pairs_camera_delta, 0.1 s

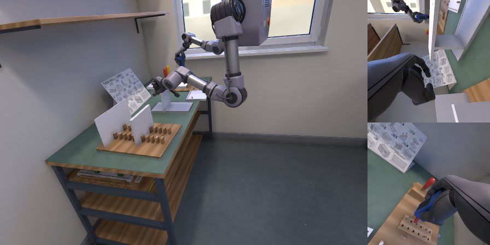R -27 -529 1781, 12 87 47, -96 -2 29, 35, tips 15 20 124, 22 69 126, 5 70 126, -13 68 122, -31 63 109. L -180 -176 1206, -73 48 49, -8 65 -75, 6, tips 16 -31 108, 22 -62 110, 5 -43 74, -11 -40 66, -27 -38 59. Base. Camera 1417, -11 -88 -47

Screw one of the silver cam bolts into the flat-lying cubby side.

R: position x=-1 y=+2 z=+2 rotation rx=+0.1 ry=+0.1 rz=+0.1 grip=-15 thumb thumb_x=+3 thumb_y=+41 thumb_z=-16 index index_x=-2 index_y=-23 index_z=-8 middle middle_x=+0 middle_y=-13 middle_z=-4 ring ring_x=+0 ring_y=-6 ring_z=-2 little little_x=+0 little_y=+0 little_z=+0 | L: position x=+0 y=+0 z=+0 grip=+1 thumb thumb_x=+0 thumb_y=+1 thumb_z=+0 index index_x=+0 index_y=+0 index_z=+0 middle middle_x=+0 middle_y=+0 middle_z=+0 ring ring_x=+0 ring_y=+0 ring_z=+0 little little_x=+0 little_y=+0 little_z=+0 | base forward=+0 left=+0 turn_left=+0.0
